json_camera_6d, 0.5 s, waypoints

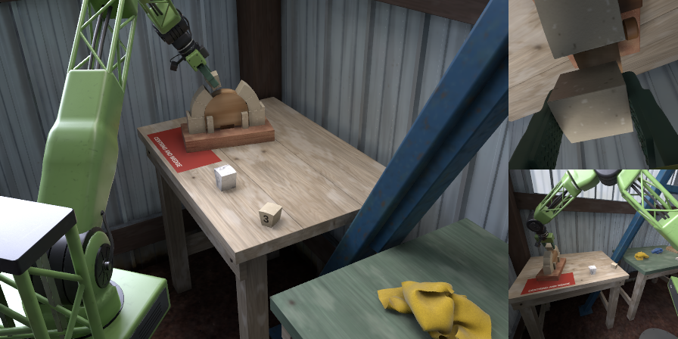R -135 -300 1757, 56 67 49, -20 -47 86, 50. Base. Camera 815, -4 -87 -49
{"arm": {"position": [-0.135, -0.300, 1.757], "rotation": [-0.805, 0.579, 0.130, -0.199, -0.469, 0.861], "gripper": 0.050}, "base": [0.000, 0.000, 0.000]}

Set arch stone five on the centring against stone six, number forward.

{"arm": {"position": [-0.139, -0.297, 1.767], "rotation": [-0.794, 0.596, 0.116, -0.228, -0.469, 0.853], "gripper": 0.039}, "base": [0.000, 0.000, 0.000]}
